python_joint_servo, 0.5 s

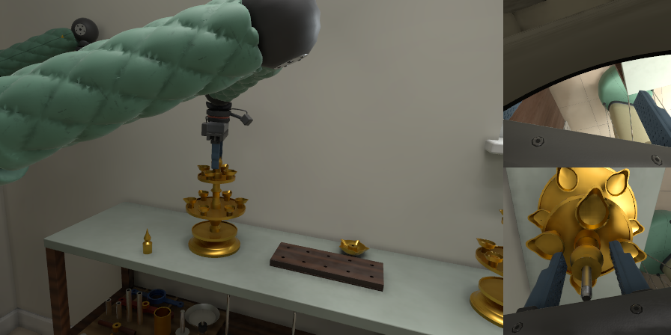R joints 119 32 -114 106 -68 76 111, 731 -57 265, 0 1 -100, -70 -71 -1, 48. L joints 125 80 -95 115 -71 114 -142, 562 521 431, 0 0 -100, 0 -100 0, 110. Torso joints 610. Base. Camera 150 -852 500, 65 72 -24, 75 -66 6
right.servo_j([2.083, 0.551, -1.991, 1.849, -1.183, 1.323, 1.937])
right.gripper.move(0.048)
left.servo_j([2.190, 1.403, -1.662, 2.006, -1.246, 1.989, -2.474])
left.gripper.move(0.110)
torso.move(0.610)
base.move(0.000, 0.000, 0.000)

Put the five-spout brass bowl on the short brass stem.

right.servo_j([2.114, 0.561, -1.963, 1.830, -1.149, 1.365, 1.925])
right.gripper.move(0.034)
